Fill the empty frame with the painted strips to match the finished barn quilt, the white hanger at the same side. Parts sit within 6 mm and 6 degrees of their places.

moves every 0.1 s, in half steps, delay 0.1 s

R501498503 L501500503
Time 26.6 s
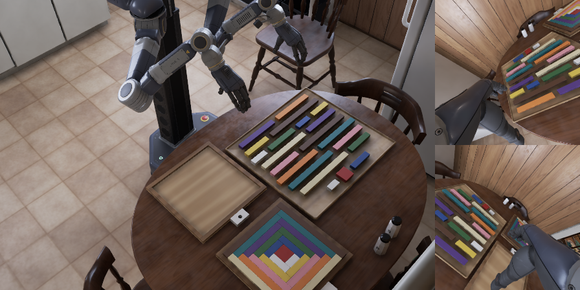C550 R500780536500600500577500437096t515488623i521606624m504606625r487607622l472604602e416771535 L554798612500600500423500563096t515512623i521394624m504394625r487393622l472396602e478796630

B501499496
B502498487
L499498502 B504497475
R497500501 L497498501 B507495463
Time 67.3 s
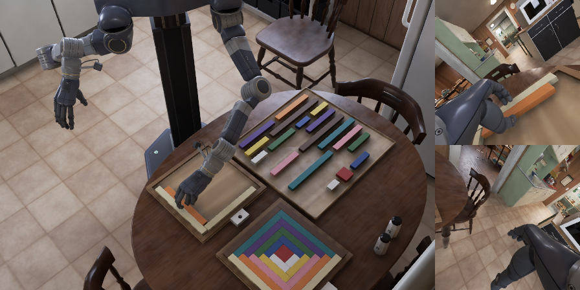C550 R360793536500600500472500404096t515488623i521606624m504606625r487607622l472604602e322784608 L454849477474594476570535563028t515475624i524432625m507432625r490460566l479461559e520807574

Le473526511
Le472524510
Le469522511
Le467520510
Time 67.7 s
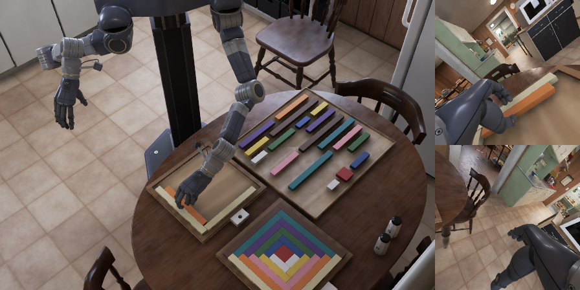C550 R360793536500600500472500404096t515488623i521606624m504606625r487607622l472604602e322784608 L454849477474594476570535563028t515475624i524432625m507432625r490460566l479461559e514813576

L503492502t500502500i500498500m500498500e474514507
L504478505500498500500e491506503
L512464515500494500500
L534464536503486499500
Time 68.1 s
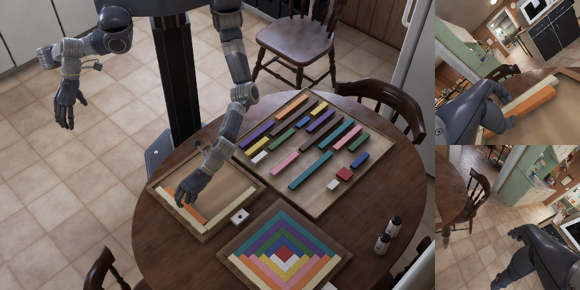C550 R360793536500600500472500404096t515488623i521606624m504606625r487607622l472604602e322784608 L455845478475594476568535564032t515477624i524430625m507430625r490460566l479461559e512815578

L553470561506478499500
L565482576507474500500
L572492583509472501500
L574498584509470501500
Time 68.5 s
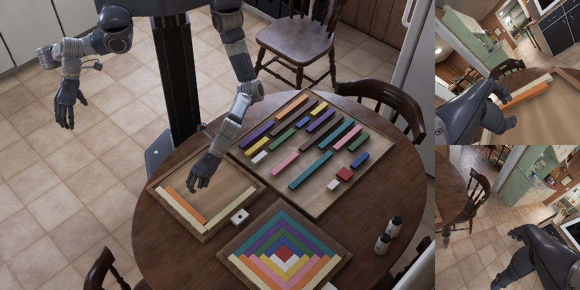C550 R360793536500600500472500404096t515488623i521606624m504606625r487607622l472604602e322784608 L469841493479595476555532577032t515477624i524430625m507430625r490460566l479461559e518825594

L575500583507468500500
L574502584508468498500
L574502584510470499500
L574500584510470499500
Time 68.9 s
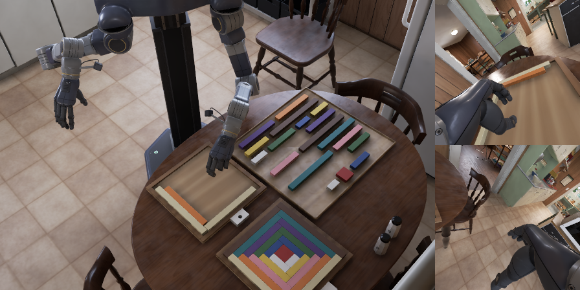C550 R360793536500600500472500404096t515488623i521606624m504606625r487607622l472604602e322784608 L485841511485596477535527590032t515477624i524430625m507430625r490460566l479461559e513834614

L575500583510470499500
L575500583510470499500
L574502584510470499500
L574502584510470499500
